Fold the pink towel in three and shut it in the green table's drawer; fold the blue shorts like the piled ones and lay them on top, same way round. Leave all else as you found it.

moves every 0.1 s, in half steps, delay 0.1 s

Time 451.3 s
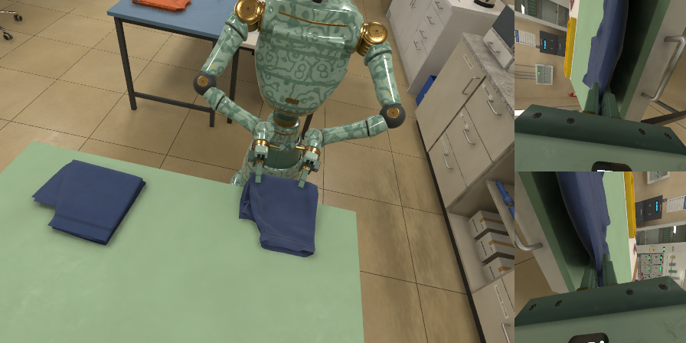C547 R533720439497541409494409459009e475676523 L572719438470540413506591540008e651662485

R497466490502502501495 L498462486502502501500e509470487
R497462484506502500495 L499462482506502500500e508462483
R497460482508502500500 L499460482510502499500
R497460484510502499500 L498458480510502499500
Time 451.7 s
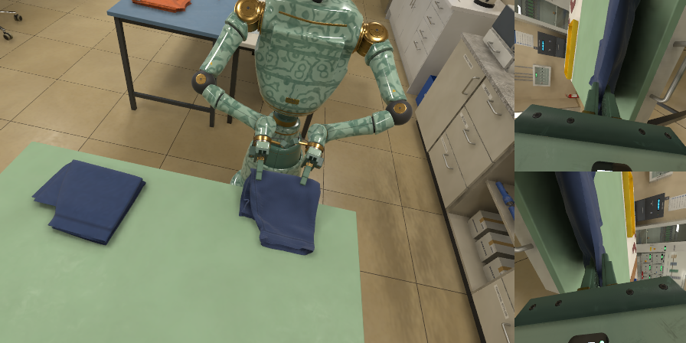C547 R533713437496544410495410456008e474674521 L572711435469543415506590543008e653656483

R497460484510502499500 L496458480508500500500
R497460484508502500500 L498460480508500500500
R497462484508502500500e500474477 L498460480510502499500
R497460482510504497500 L498458480510502499500
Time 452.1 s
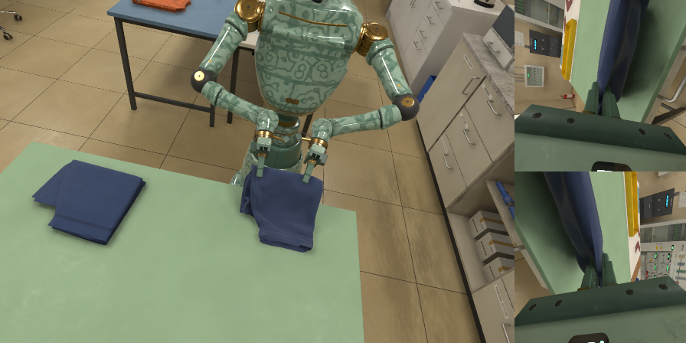C547 R532704433495550413493413451008e474670518 L571703430468549419507587549008e655648480

R497460482510502497500 L498458480508502500500e500454487
R497462484510502499500 L498460480508502498500
R496462480510502499500 L498460478510500497500
R497464476510500499500 L497462476512500499500
